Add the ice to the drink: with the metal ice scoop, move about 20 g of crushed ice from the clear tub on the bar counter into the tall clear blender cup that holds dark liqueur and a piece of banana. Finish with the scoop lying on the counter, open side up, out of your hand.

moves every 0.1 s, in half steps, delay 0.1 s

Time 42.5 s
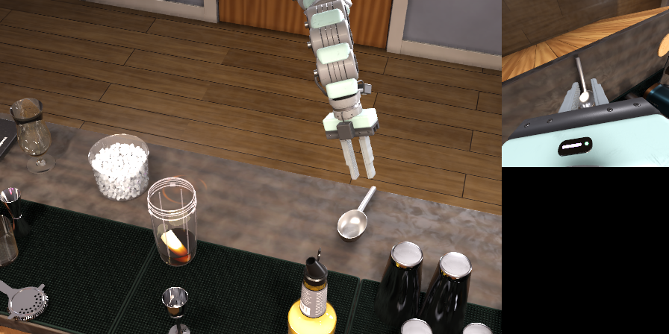C544 R564820570526589462586461468028e547761653

R500500500
R500502498
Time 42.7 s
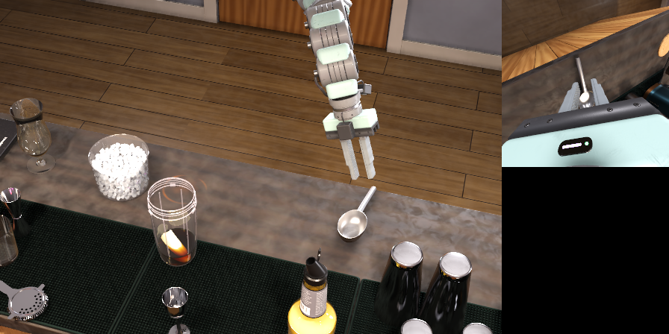C544 R564820570526589462586461468028e547761653

R500512496
R499524492
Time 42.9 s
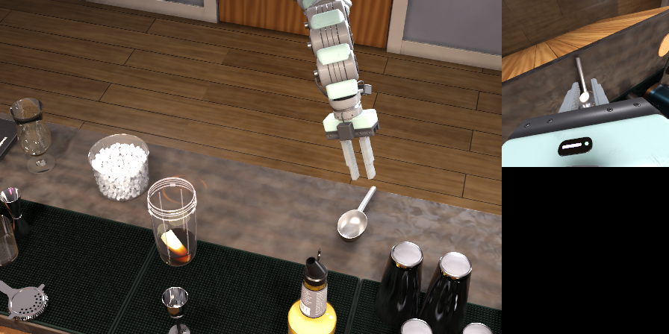C544 R565820569526589462586461468028e546761652

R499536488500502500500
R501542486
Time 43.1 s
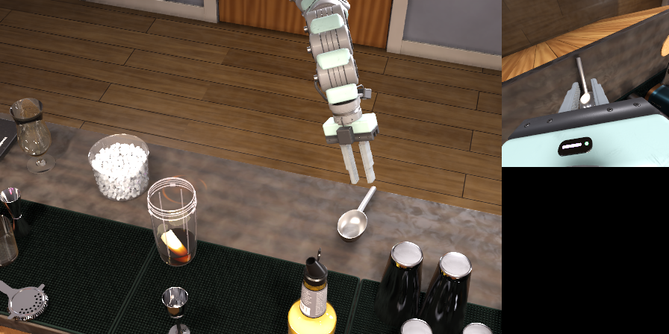C544 R564823568526589462586461468028e545762652

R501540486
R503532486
